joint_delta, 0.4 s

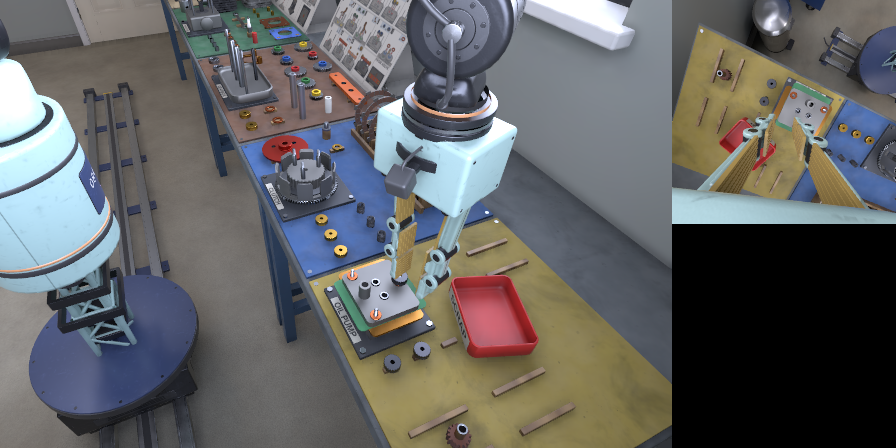R joints 48 44 90 0 46 114, 598 -635 127, 0 1 -100, -30 95 1, 35. Torso joints 152. Camera 344 -944 584, 29 66 -69, 92 -40 0

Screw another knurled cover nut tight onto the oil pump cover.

R516514468497514120500
